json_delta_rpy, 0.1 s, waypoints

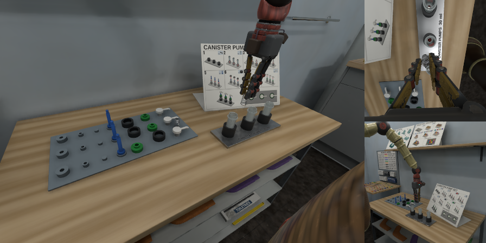R 580 -194 169, 1 1 -100, -98 -19 -1, 19. Base. Camera 156 201 397, 76 -29 -57, -32 -95 6

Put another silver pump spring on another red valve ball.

{"arm": {"position": {"x": -9.5, "y": -43.3, "z": 0.1}, "rotation": {"roll": -0.5, "pitch": 0.0, "yaw": -0.7}, "grip": 0.13}}
